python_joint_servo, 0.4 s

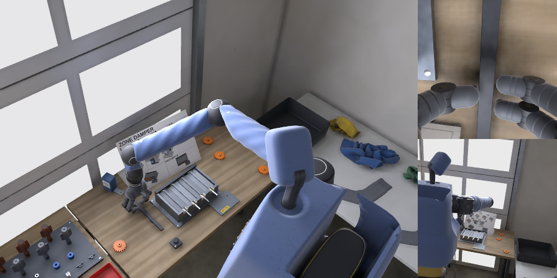R joints 78 20 -104 82 -71 -9 67, 786 -44 19, -1 0 -100, 10 100 0, 17, tips 0 -20 159, 15 19 160, -15 19 160. Torso joints 896. Base. Camera -164 689 1736, 42 -55 -72, -76 -64 5
arm.servo_j([1.353, 0.355, -1.811, 1.438, -1.236, -0.161, 1.177])
arm.gripper.move(0.017)
arm.move_thumb(0.000, -0.020, 0.159)
arm.move_index(0.015, 0.019, 0.160)
arm.move_middle(-0.015, 0.019, 0.160)
torso.move(0.896)
base.move(0.000, 0.000, 0.000)

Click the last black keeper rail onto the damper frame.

arm.servo_j([1.348, 0.354, -1.812, 1.436, -1.229, -0.166, 1.174])
arm.gripper.move(0.011)
arm.move_thumb(0.000, -0.018, 0.157)
arm.move_index(0.015, 0.014, 0.159)
arm.move_middle(-0.015, 0.014, 0.159)
